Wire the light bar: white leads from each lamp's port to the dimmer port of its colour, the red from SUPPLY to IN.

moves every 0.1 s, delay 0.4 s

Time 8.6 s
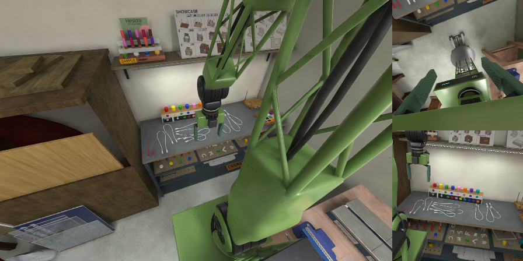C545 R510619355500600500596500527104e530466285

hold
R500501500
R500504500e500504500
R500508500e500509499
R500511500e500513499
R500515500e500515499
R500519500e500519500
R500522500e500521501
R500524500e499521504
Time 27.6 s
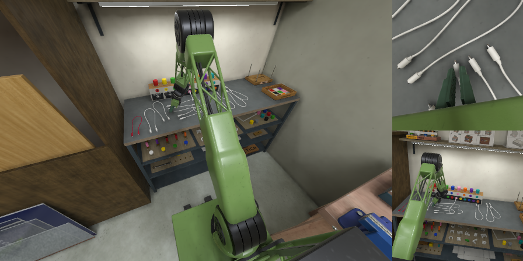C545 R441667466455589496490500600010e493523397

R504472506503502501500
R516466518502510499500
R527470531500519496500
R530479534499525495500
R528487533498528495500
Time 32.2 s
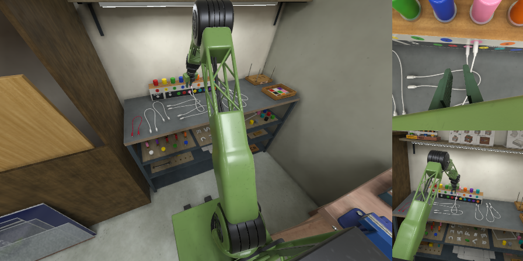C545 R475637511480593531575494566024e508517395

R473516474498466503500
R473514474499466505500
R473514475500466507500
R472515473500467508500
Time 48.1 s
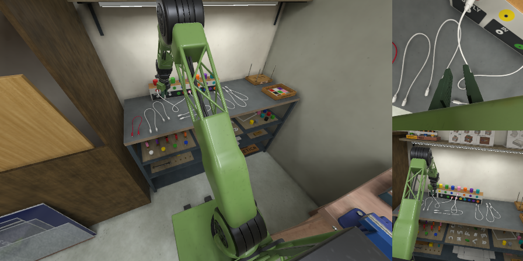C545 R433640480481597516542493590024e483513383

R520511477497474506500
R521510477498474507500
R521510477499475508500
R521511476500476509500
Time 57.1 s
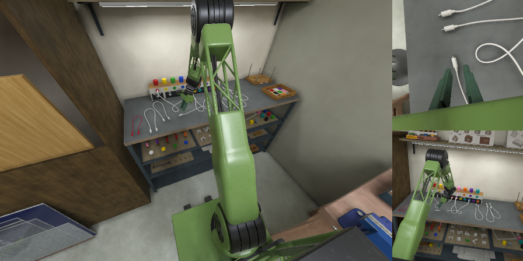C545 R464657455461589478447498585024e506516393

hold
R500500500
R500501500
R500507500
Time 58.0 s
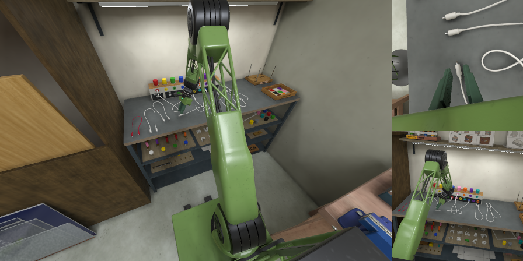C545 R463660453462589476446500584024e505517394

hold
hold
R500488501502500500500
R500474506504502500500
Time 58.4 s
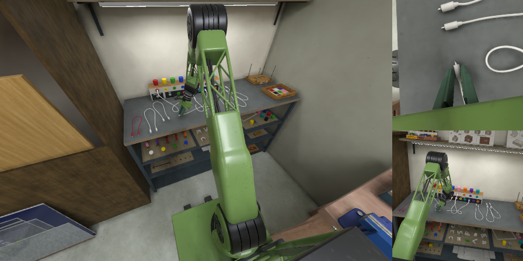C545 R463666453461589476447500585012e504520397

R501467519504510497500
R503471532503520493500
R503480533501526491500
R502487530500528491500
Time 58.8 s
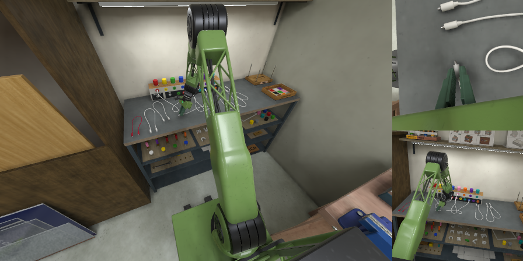C545 R463663453461589478448498585011e505516393

R502493530500529492500
R503495529501529493500
R503496529502530495500
R503496529502530496500
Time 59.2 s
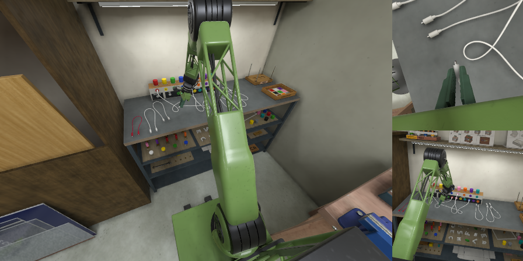C545 R464652466466594492476500597011e505513389

R503496529502530497500
R503496529502530499500
R503497529503530501500
R502496529504530502500
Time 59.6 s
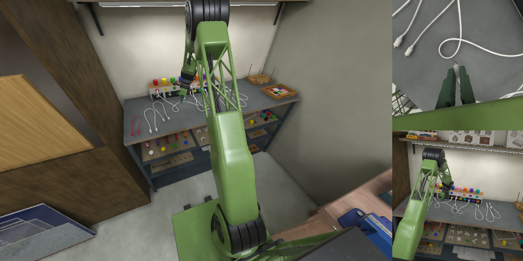C545 R465650477474596505516499599011e503513389

R502496528504530503500
R502496529505530504500
R502496531505529506500
R501495538506526507500
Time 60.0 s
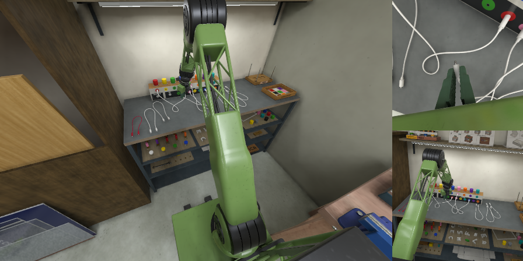C545 R466648492482596520562496578011e501516392

R501495546507521506500
R498497542507512504500
R496498531505504503500
R497498517503501501500
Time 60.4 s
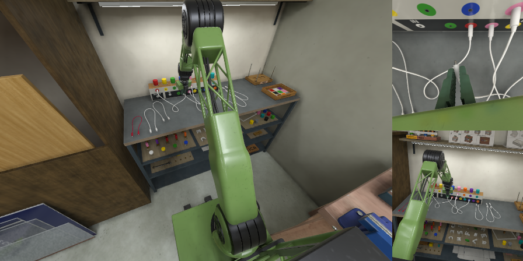C545 R467646505486593533590498543011e500519395

R499500507
R499499501
hold
hold
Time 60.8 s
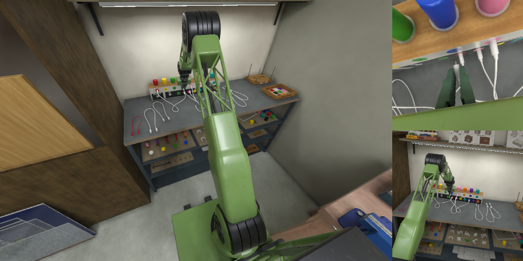C545 R466644521487590543596500529011e499525400

R500501502
R500501505
R499500507
R498499507
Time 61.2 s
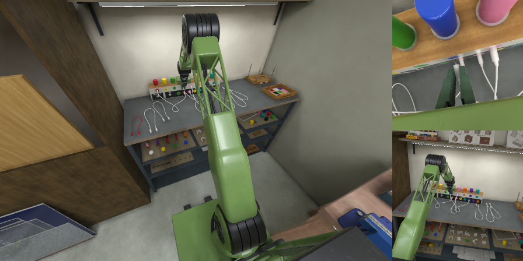C545 R466644522487589543596500529011e499526401

R497500509
R497500511
R497500510
hold
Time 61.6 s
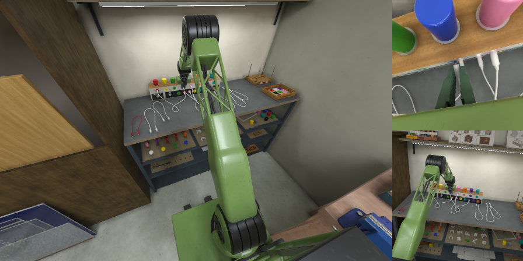C545 R465644524487589543596500529011e499527402

R499500506502500501500
hold
hold
R499500503
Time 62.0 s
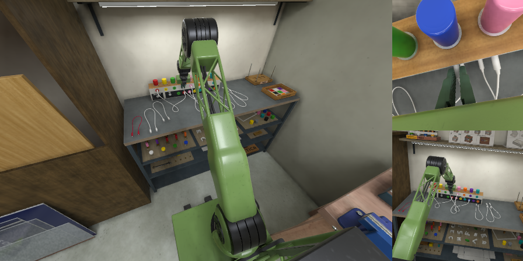C545 R465644526488590542596500529011e498529404

R500500500502501500513
hold
R500500500
hold
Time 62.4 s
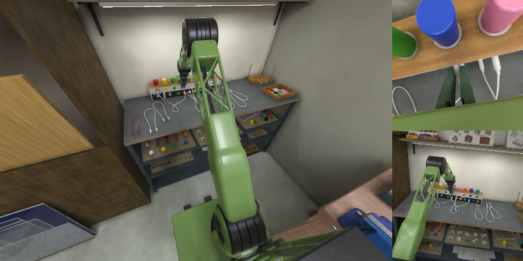C545 R465644526487590542596500529011e498529403

R501497498
R502488494
R502478487500498500500
R498475469498492497500
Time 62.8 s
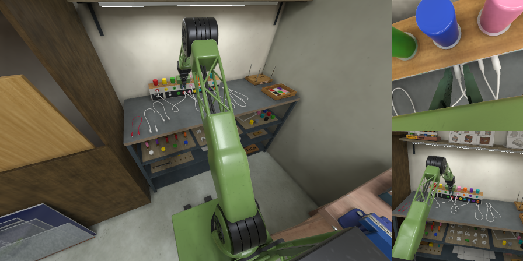C545 R465645526488589543596500528024e498529403

R494479453496484493500
R487488448495475489500
R483500451494468487500
R481508456494464487500
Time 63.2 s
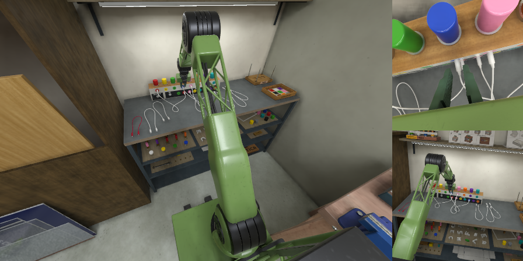C545 R465637519487590542594498533024e499521396

R481509459494462488500
R482509461493462489500
R482510462493463490500
R482510462493462492500
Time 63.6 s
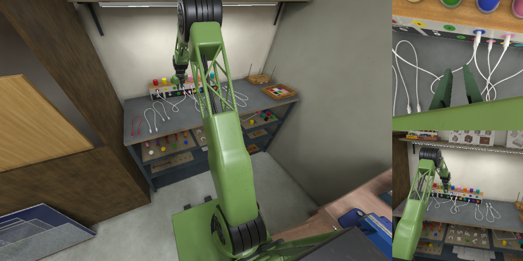C545 R460635500487594531574488566024e498513388

R482510462493462493500
R482510462492462495500
R482510462492462496500
R483509463492462497500
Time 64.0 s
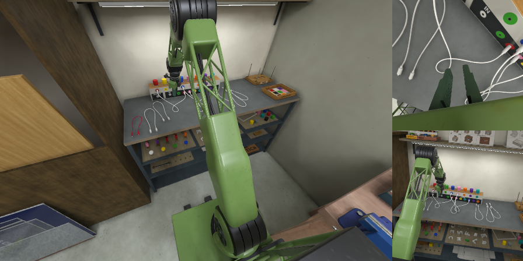C545 R451639480490599514516488598024e491511383

R482509463492462498500
R482509463491462500500
R483509463491462501500
R483509463491462502500
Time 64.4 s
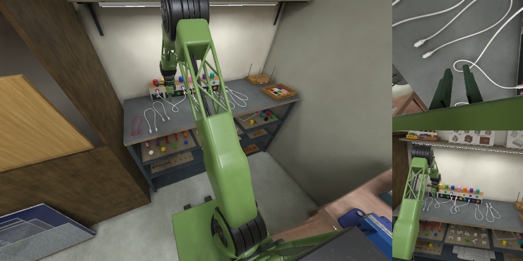C545 R444643465493600499465498594024e487511381

R483508463490462503500
R483508463489462505500
R483509462489463506500
R481510459488464506500
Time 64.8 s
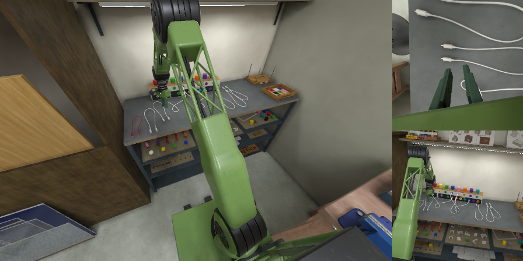C545 R435647447499598482415509552024e478512379

R478510455487466506500
R477511451489472504500
R478512451491480501500
R483512463494489499500
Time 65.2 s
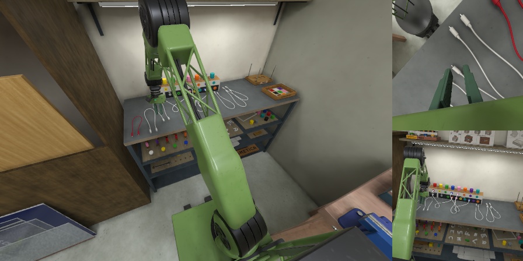C545 R428651429506594467400505496024e469515377

R489512478496495499500
R495507489498498499500
R498504497
R500501500
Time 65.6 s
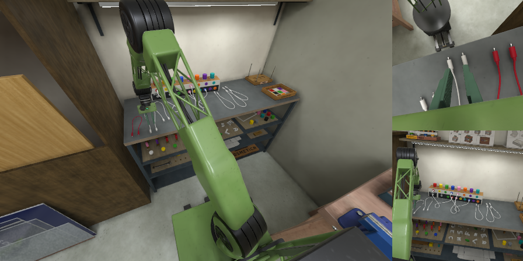C545 R419656411515590458406500465024e460517373

hold
hold
R500508501
R501516501
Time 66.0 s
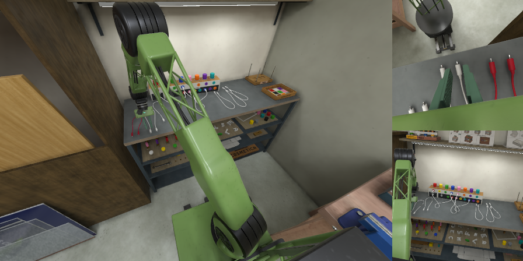C545 R417659407518588457407500463024e455519372

R500518501
R500514500500500500476
R500509500
R501505500
hold
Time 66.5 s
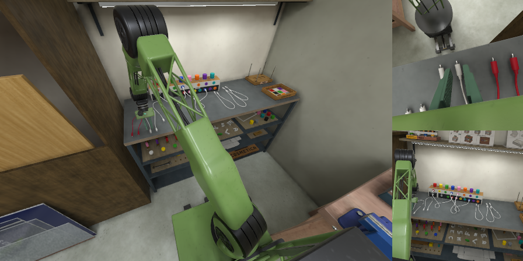C545 R417662407518588457407500463024e454521373

hold
hold
hold
R501486502502501502500
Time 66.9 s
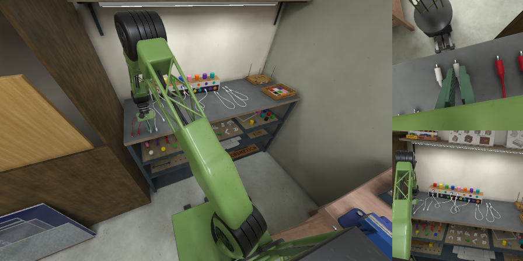C545 R417666407518588456407500463011e453523375

R503472507504503503500
R511464522508510501500
R517469538511519499500
R520477542512527498500
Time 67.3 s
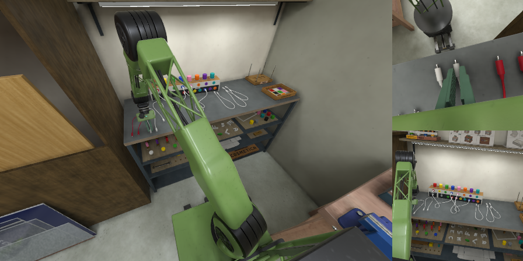C545 R417666407518588456407500463010e453523375

R519486540512532496500
R517492537512533495500
R516494534511534495500
R516494533510534497500
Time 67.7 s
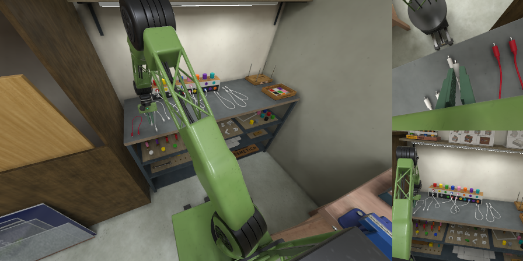C545 R422653417510593465402502478010e463514372

R516495534510534498500
R516495534509535499500
R515494533509535499500
R516494533508535500500
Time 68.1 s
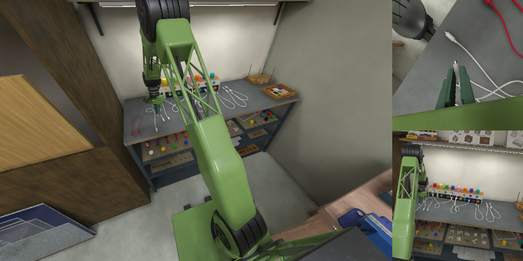C545 R429648433502598479405508529010e473510373

R516494533508535502500
R517495535508535503500
R516494534507534504500
R516494534507534505500
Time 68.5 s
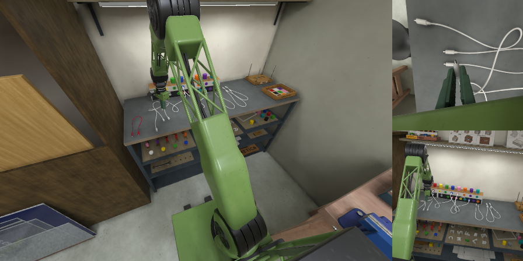C545 R437646450495600495438501579010e481508375

R516494534507535506500
R516494534507535507500
R517495535506534508500
R516495535506534510500
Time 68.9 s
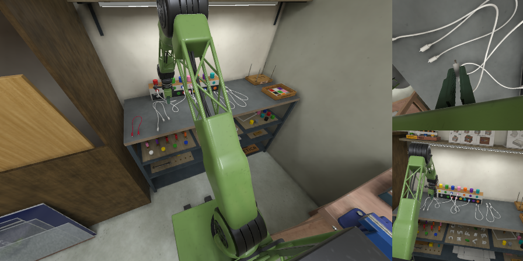C545 R444643463492599507481491598010e486508377

R516495535506534511500
R515496535506533512500
R514500537505533512500
R512508542505532513500
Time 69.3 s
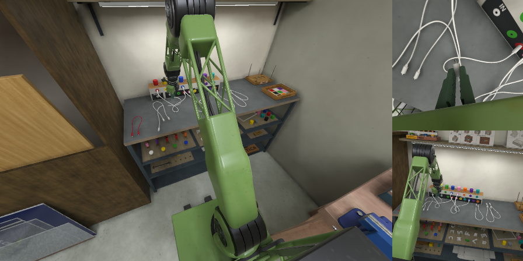C545 R452641481489596524540483590010e492509381

R508518545505530514500
R500531544503523511500
R493540539501514507500
R491536529501507504500
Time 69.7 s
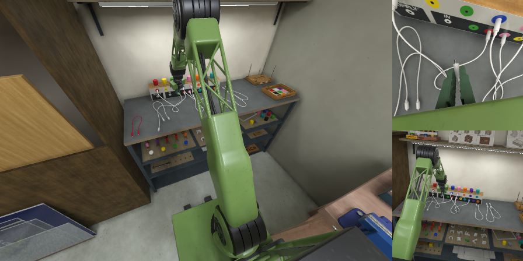C545 R457639495487592536578487561010e495511385

R494525519501502501500
R497512509
R498506504
hold
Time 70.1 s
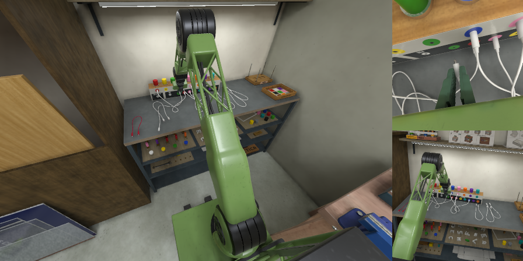C545 R457654515486589544596500529010e493528401

hold
hold
hold
R499501501
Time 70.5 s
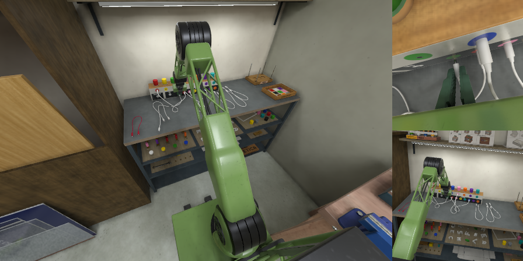C545 R456658519486588545596500529010e492532404

R499501503
R498501505
R498500506
R497500509
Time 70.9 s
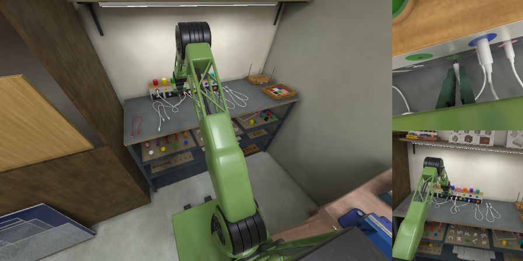C545 R456659519486588545596500529010e492532404

R496500512
R497501509
R498501506
hold
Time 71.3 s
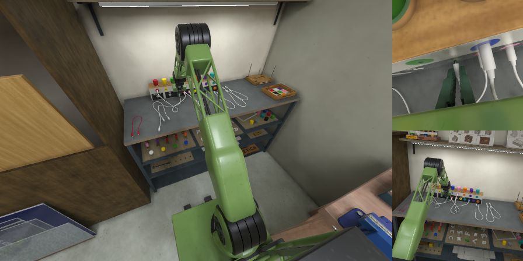C545 R455659521487589545596500529010e491534405

hold
R499501502
R500501500502500501514
R500501499
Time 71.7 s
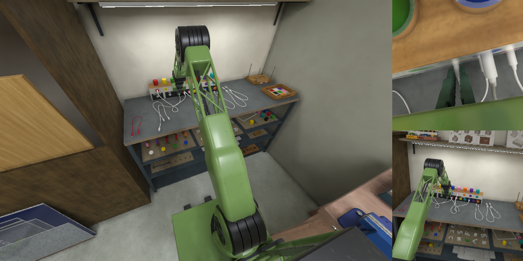C545 R455659523487589544596500529010e491535406

hold
hold
R501498499
R502489494
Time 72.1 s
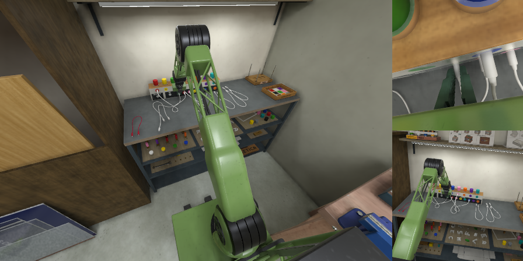C545 R455659523486588545596500529018e491534406

R504477487500498499500
R506464475499492496500
R508460465498485492500
R504468460498477489500
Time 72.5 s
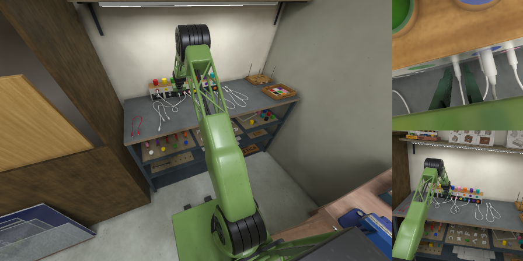C545 R455657521486588545596500529024e492532404

R498482458496470487500
R494494459494467486500
R492498460494466487500
R490504460493464488500
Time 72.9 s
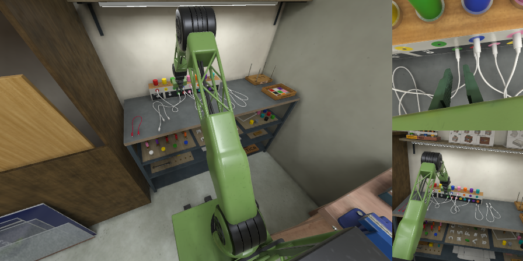C545 R458642508486590541587491549024e495518392

R488507459493462489500
R487508460493462491500
R488509461492462492500
R488510461492462494500
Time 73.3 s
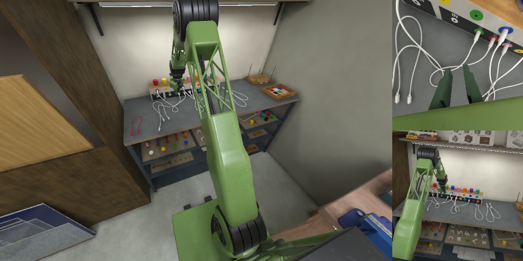C545 R455640489487596526548483586024e494512385

R487510461492462496500
R488509461491461497500
R487508461491461498500
R487508461491462500500
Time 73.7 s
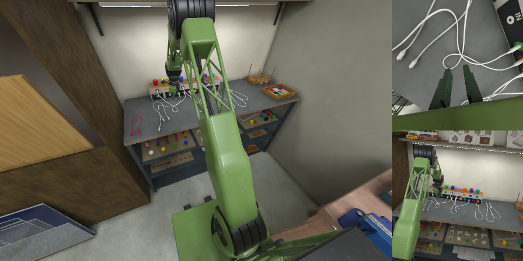C545 R449644472489599509490490599024e490510382

R488508461491462502500
R488509461490462504500
R487508461490462506500
R488508460489463507500
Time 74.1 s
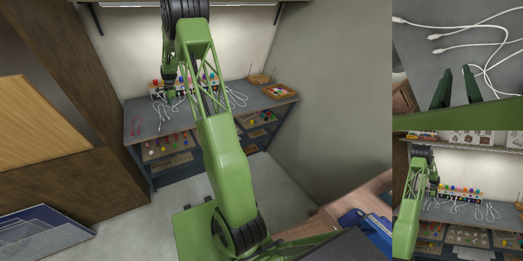C545 R444648455492599491436502577024e485510380

R487509456488463507500
R484511451489469506500
R483511446490477504500
R486511454492485501500
